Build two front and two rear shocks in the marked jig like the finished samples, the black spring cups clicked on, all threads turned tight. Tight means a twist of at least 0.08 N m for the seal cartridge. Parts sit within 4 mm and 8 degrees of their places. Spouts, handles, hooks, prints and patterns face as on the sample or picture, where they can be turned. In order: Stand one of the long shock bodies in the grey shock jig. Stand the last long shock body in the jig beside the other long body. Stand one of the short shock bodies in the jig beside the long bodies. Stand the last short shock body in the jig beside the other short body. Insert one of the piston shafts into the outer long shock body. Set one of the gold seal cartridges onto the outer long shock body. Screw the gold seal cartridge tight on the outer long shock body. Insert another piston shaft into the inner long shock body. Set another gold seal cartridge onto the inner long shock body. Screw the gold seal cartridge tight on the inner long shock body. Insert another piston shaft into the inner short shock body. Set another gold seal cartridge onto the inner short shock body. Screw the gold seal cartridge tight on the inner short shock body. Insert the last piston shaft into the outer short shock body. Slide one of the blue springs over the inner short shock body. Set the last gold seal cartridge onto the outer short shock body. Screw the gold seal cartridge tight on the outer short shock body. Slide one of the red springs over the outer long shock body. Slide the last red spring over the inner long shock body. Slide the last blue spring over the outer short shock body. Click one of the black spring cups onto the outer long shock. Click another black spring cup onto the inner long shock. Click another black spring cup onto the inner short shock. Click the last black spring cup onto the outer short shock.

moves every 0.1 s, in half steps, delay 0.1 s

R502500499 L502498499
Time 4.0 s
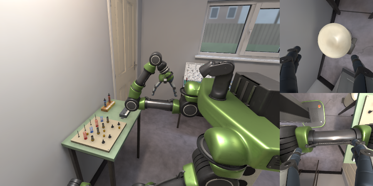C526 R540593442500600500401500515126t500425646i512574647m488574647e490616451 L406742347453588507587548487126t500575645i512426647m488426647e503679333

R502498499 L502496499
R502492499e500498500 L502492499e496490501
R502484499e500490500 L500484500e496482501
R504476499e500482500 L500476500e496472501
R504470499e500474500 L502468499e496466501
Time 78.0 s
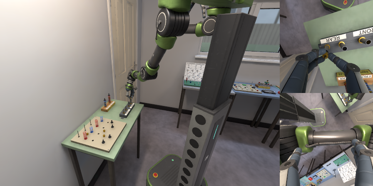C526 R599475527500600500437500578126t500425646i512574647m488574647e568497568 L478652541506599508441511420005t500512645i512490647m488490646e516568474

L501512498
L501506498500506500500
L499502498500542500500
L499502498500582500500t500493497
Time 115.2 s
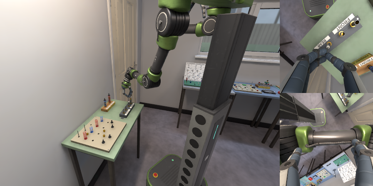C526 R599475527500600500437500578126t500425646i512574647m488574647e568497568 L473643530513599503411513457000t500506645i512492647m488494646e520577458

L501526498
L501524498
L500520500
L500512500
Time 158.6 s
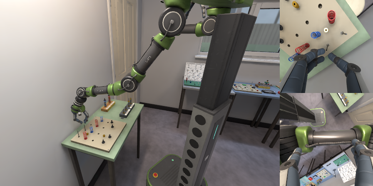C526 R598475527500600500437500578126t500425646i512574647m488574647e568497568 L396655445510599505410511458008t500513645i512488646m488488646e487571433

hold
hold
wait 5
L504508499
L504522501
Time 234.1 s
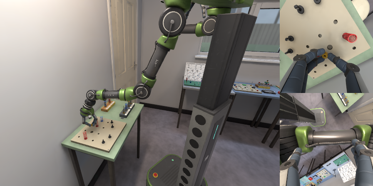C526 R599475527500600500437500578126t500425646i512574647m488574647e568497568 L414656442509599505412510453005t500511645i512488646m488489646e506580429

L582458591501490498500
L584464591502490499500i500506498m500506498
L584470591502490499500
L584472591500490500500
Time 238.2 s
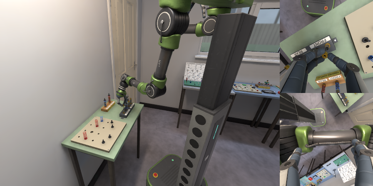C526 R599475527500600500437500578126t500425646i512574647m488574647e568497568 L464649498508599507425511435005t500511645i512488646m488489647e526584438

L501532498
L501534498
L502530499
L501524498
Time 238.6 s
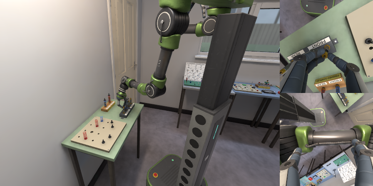C526 R599475527500600500437500578126t500425646i512574647m488574647e568497568 L464654498508599507425511435005t500511645i512488646m488489647e526584438

L501518498
L501512498
L500506500500506500500
L500502500500536500500
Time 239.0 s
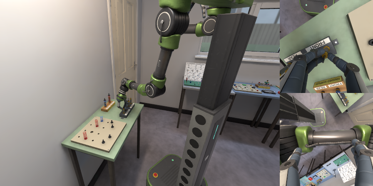C526 R599475527500600500437500578126t500425646i512574647m488574647e568497568 L464658498508599507425511435005t500511645i512488646m488489647e525584439

L501502502500572500500
L500502500500598500500t500494498i500504499m500505498
L501502502500608500500t500493497m500506497
L500500500501610502500i500505498
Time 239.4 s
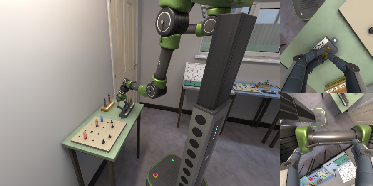C526 R599475527500600500437500578126t500425646i512574647m488574647e568497568 L464659499510599505411511456005t500511645i512488646m488489647e527584436

L502500501501610502500
L502500501501610502500m500505498
L502500501501604502500
L500500500501574502500
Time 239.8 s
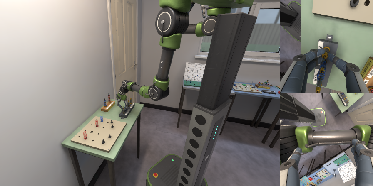C526 R599475527500600500437500578126t500425646i512574647m488574647e568497568 L464659499511599496405512528004t500510644i512488646m488490646e530585431

L499498498502534499500t500495498i500504499m500504499
L499498496498470494500t500498500i500501500m500501500
L498500494497416490500t500501500i500499500m500499500
L498500494497382488500t500502500i500498500m500498500
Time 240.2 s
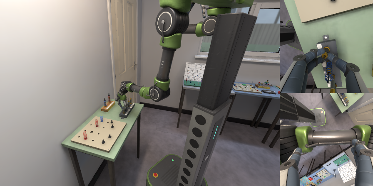C526 R599475527500600500437500578126t500425646i512574647m488574647e568497568 L464659499510599494415512552005t500510645i512487646m488489646e531585431

L498500494497370490500t500503500i500497500m500497500
L500500494500366494500t500503500i500497500
L500498494499366498500i500497500
L502498493500366500500t500502500i500499500m500499500
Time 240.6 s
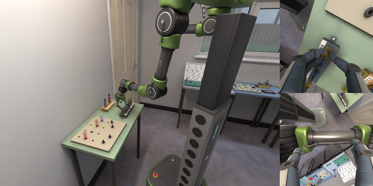C526 R599475527500600500437500578126t500425646i512574647m488574647e568497568 L464659499518598502402519492010t500513645i512485646m488486646e527584435

L503496495500366500500t500502500m500499500
L505498496500366500500t500502500m500498500
L505498496498368501500t500502500
L505498496498368501500
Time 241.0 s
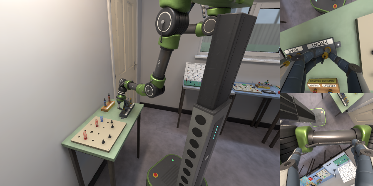C526 R599475527500600500437500578126t500425646i512574647m488574647e568497568 L465659498512598515439519423014t500516645i512484646m488485647e524583439

L505498496498368501500
L506498498500366500500
L506498500500366500500
L506500500500366500500
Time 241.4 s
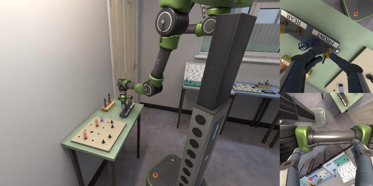C526 R599475527500600500437500578126t500425646i512574647m488574647e568497568 L465659498495598519522519404016t500517645i512484646m488484647e521582442

L504498501500368500500
L504498501500368500500
L502498501502368499500
L503498503502366499500
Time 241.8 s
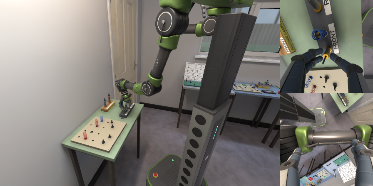C526 R599475527500600500437500578126t500425646i512574647m488574647e568497568 L466659499483598509584520450016t500517645i512484646m488484647e519582441

L503498503501374498500t500497500i500504500m500504500
L502500501501412498500m500505500
Lt500496501i500505500m500505500
L501498498500494500500t500496501i500505500m500505500
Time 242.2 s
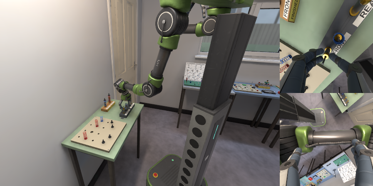C526 R599475527500600500437500578126t500425646i512574647m488574647e568497568 L466659499481598496596519519012t500515645i512486646m488486647e520583439

L501498498500520500500t500496500i500505500m500505500
L501498496501562502500t500500499i500505500m500503500
L500500494501602502500t500496498i500502499m500502499
L500500492500632500500t500493497i500503498m500504498
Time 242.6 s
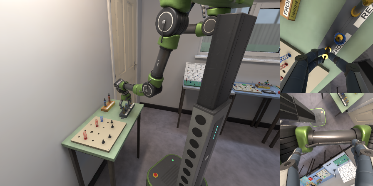C526 R599475527500600500437500578126t500425646i512574647m488574647e568497568 L466659499481598498598519511007t500513646i512489647m488490647e520583439

L500498492498642499500t500489496i500505497m500505497
L498498492498644499500m500506497
L498498494498644501500t500492497
L496498495500644500500
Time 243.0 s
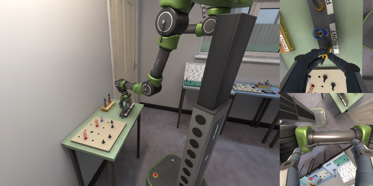C526 R599475527500600500437500578126t500425646i512574647m488574647e568497568 L465659498485598512575519437005t500512645i512490646m488490647e519582442

L497498497498646501500i500506497
L495498497498646501500
L498498499498646501500
L496498499498644501500
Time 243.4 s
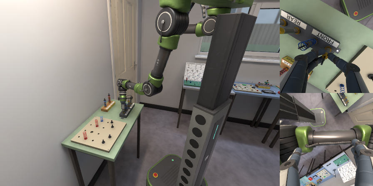C526 R599475527500600500437500578126t500425646i512574647m488574647e568497568 L465659498500598520500520402005t500512645i512490646m488490646e521583441

L496498501498644501500
L496498501498646501500
L499498502500646500500
L501498502500646500500
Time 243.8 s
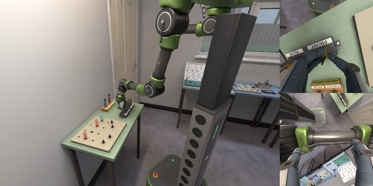C526 R599475527500600500437500578126t500425646i512574647m488574647e568497568 L464659498513598514432519429005t500512645i512490646m488490646e524584438

L501498504501644502500
L501498504501642502500
L501498504502634501500
L501498502502596501500
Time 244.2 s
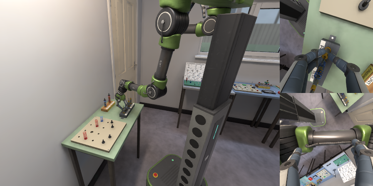C526 R599475527500600500437500578126t500425646i512574647m488574647e568497568 L464659499520598498402520507005t500512645i512490646m488490646e527584435

L500498500501552502500
L499498498501518502500
hold
hold
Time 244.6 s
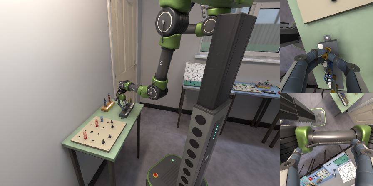C526 R599475527500600500437500578126t500425646i512574647m488574647e568497568 L464659500515598489419519556004t500512645i512490646m488490646e528585433

hold
L501498498500496500500t500496499i500503499m500503499
L503498497499488498500t500499500i500501500m500501500
L503498495499452498500t500502500i500498500m500499500
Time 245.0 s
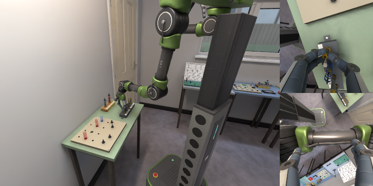C526 R599475527500600500437500578126t500425646i512574647m488574647e568497568 L464659499515598489419519555005t500512645i512490646m488490646e528585433

L500500494500412500500t500503500i500497500m500497500
L500500492500382500500t500504500i500496500m500496500
L500498492501370502500i500497500
L500498494501368502500m500497500
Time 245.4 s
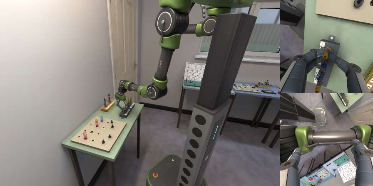C526 R599475527500600500437500578126t500425646i512574647m488574647e568497568 L464659499520598498402520508012t500516645i512486646m488486647e527584434

L500498494501368502500i500498500
L503498495500368500500
L503498495498368501500m500499500
L505500495498368499500t500501500
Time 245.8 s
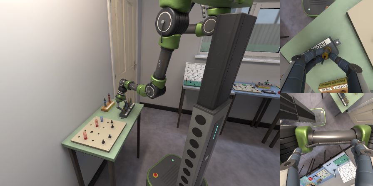C526 R599475527500600500437500578126t500425646i512574647m488574647e568497568 L464659498514598513426520436015t500517646i512484646m488484647e525584437

L505500496498368499500
L505498496500368500500
L507498496500368500500
L506498498500368500500
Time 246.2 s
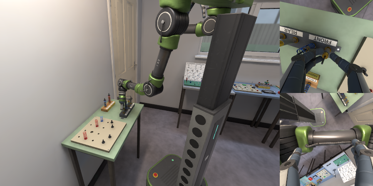C526 R599475527500600500437500578126t500425646i512574647m488574647e568497568 L465659498503598519485519403017t500518646i512484646m488484647e522583441

L506498498499368498500
L506498500499368498500
L504498501499368498500
L503498503499368498500
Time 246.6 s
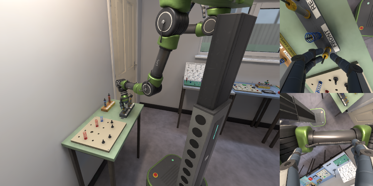C526 R599475527500600500437500578126t500425646i512574647m488574647e568497568 L466659498487598515566520428017t500518646i512484646m488484647e520582442

L503498503499368498500
L503498503500368500500
L502498501500376500500t500495500i500503500m500504500
L502500499499414498500i500504500m500505500
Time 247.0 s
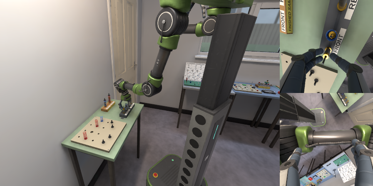C526 R599475527500600500437500578126t500425646i512574647m488574647e568497568 L466659499481598501598519497017t500518646i512484646m488484647e520582440

Lt500495500i500504500m500505500
L502498499500494500500t500495500i500504500m500505500
L501498498501518502500t500499500i500499500m500505500
L501498496501560502500i500499500m500506500
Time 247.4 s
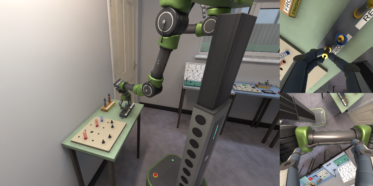C526 R599475527500600500437500578126t500425646i512574647m488574647e568497568 L466659499482598495596518522007t500513646i512487647m488489647e520583439

L500500494500602500500t500496498i500503499m500502499
L500500492500632500500t500492497i500506498m500504497
L500500492500642500500t500491497i500507498
L500498492500644500500t500492497i500508497m500503498
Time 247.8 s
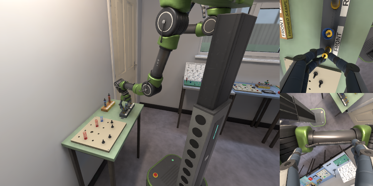C526 R599475527500600500437500578126t500425646i512574647m488574647e568497568 L465659498482598507591519464005t500511645i512487647m488492646e520582441

L498498494499644498500m500504499
L497498497498646499500i500509497
L497498497498646501500t500493497
L495498497500646500500
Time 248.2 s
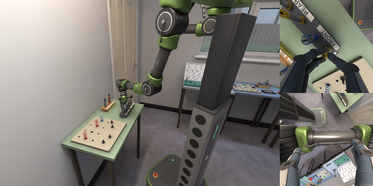C526 R599475527500600500437500578126t500425646i512574647m488574647e568497568 L465659498492598518542519411004t500510645i512487647m488493646e520582442

L497498497500644500500
L496498499501644502500
L498498501501644502500
L499498502501646502500
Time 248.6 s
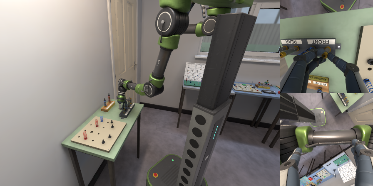C526 R599475527500600500437500578126t500425646i512574647m488574647e568497568 L464659498511598517449520416003t500510645i512487647m488493646e523583440

L499500502499646502500
L499500504501646502500
L501498504501644502500
L501498504502642501500
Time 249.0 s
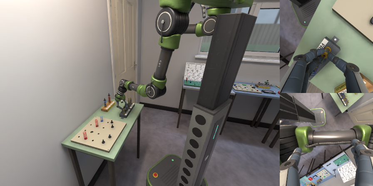C526 R599475527500600500437500578126t500425646i512574647m488574647e568497568 L464659499520598503403520486003t500510645i512487647m488493646e526584436

L501498502502634501500
L500498500501596502500
L500498500501552502500t500494498m500501500
L501498498501518502500t500496498i500507497m500500499
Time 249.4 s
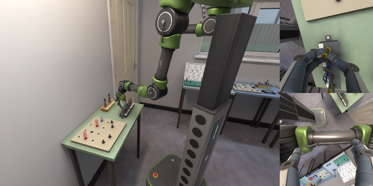C526 R599475527500600500437500578126t500425646i512574647m488574647e568497568 L464659499517598489417520553003t500510645i512487647m488493646e528585434

hold
L501498498
Lt500496499i500506498m500501500
L500498500500498500500t500498499i500502499m500500501
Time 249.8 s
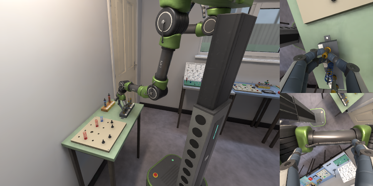C526 R599475527500600500437500578126t500425646i512574647m488574647e568497568 L464659499516598489419519556004t500511645i512487646m488492645e528585433

L500498500500490500500t500501500i500499500m500499500
L501498498500456500500t500502500i500498500m500498500
L500498494500416500500t500503500i500497500m500496500
L500498492500384500500t500504500i500496500m500495500
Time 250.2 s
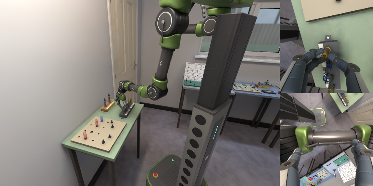C526 R599475527500600500437500578126t500425646i512574647m488574647e568497568 L464659499517598491412519544007t500513645i512485647m488492645e528585433

L500498492500372500500
L500500494500368500500i500499500m500496500
L500500494500368500500t500502500i500501500m500496501
L503500495498366501500
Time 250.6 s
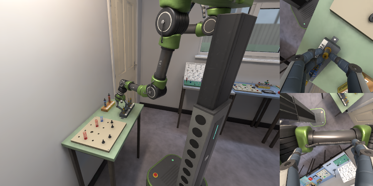C526 R599475527500600500437500578126t500425646i512574647m488574647e568497568 L464659498519598506406520472015t500516645i512482647m488487646e526584435

L503498495498368501500
L505498495498368501500
L505498496498368501500m500499500
L505498496498368501500
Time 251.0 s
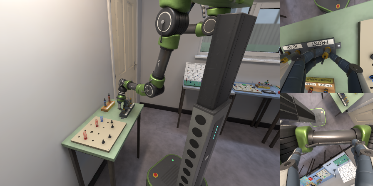C526 R599475527500600500437500578126t500425646i512574647m488574647e568497568 L465659498509598517455520413016t500517645i512483647m488484646e524583439

L508498498500368500500
L506498498500368500500
L506498498499368498500
L506500498499368498500
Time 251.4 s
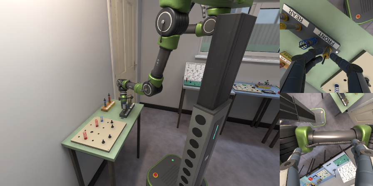C526 R599475527500600500437500578126t500425646i512574647m488574647e568497568 L465659498493598519531520407017t500517645i512483647m488484646e521582441

L504498501499368498500
L505498503500368500500
L503498503500368500500
L503498503500368500500
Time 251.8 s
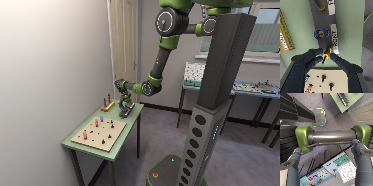C526 R599475527500600500437500578126t500425646i512574647m488574647e568497568 L466659499482598508588519457017t500517645i512483647m488484646e519582441

L503498503501374498500t500497500i500504500m500503500
L502498501501410498500t500496500i500505500m500505500
Lt500496500i500506500
L501498498500492500500t500496500i500506500m500505500
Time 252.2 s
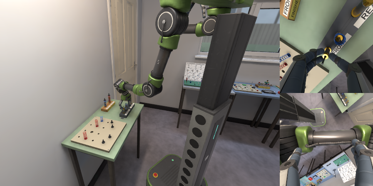C526 R599475527500600500437500578126t500425646i512574647m488574647e568497568 L466659499482598496596519521011t500515645i512487647m488487647e520583439

L501500496500516500500t500496500i500506500m500505500
L501500496500556500500t500501500i500506500m500502500
L500500494501598502500t500498499i500502499m500502499
L500500492501628502500t500494497i500504497m500503498
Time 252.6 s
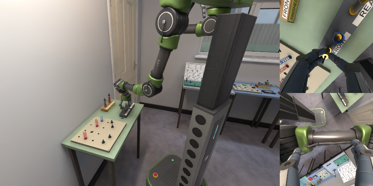C526 R599475527500600500437500578126t500425646i512574647m488574647e568497568 L466659499482598498597519512006t500513646i512490648m488489647e520583439

L500500492500640500500t500490496i500505497m500505498
L498498492499644498500i500506497
L498498494498646501500m500505498
L496498495498646501500
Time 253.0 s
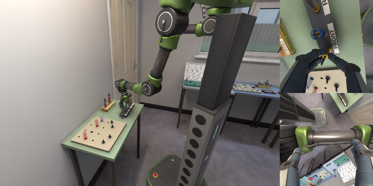C526 R599475527500600500437500578126t500425646i512574647m488574647e568497568 L465659498487598514570520431005t500512645i512491647m488490646e519582441

L497498497498644501500
L495498497500644500500
L496498499500646500500
L498500499500646500500
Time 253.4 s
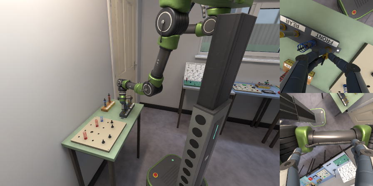C526 R599475527500600500437500578126t500425646i512574647m488574647e568497568 L464659498502598520492520402005t500512645i512491647m488490646e521582441

L498498501499646502500
L499498502501644502500
L499498502501644502500
L499498502501644502500
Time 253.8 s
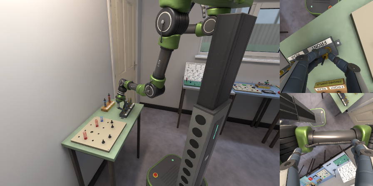C526 R599475527500600500437500578126t500425646i512574647m488574647e568497568 L464659498515598513426520436004t500512645i512491647m488490646e524584438

L499500502501644502500
L501500504501642502500
L501498504502638501500
L501498502503602503500
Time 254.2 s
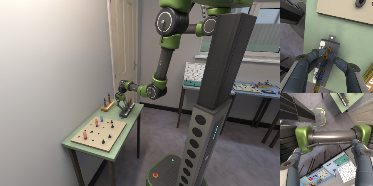C526 R599475527500600500437500578126t500425646i512574647m488574647e568497568 L464659499519598495405520525004t500512645i512491647m488490646e527584435

L500498500503556503500
L499498498501520502500
hold
hold
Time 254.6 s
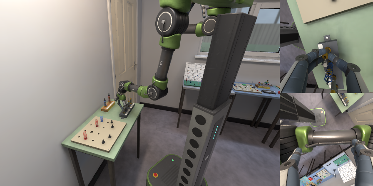C526 R599475527500600500437500578126t500425646i512574647m488574647e568497568 L464659500515598490419519556004t500512645i512491647m488490646e528585433

L501498498500498500500t500494498
L501498498500488500500t500498499i500502499m500502499
L501498496500452500500t500501500i500499500m500499500
L500498494500412500500t500502500i500498500m500498500
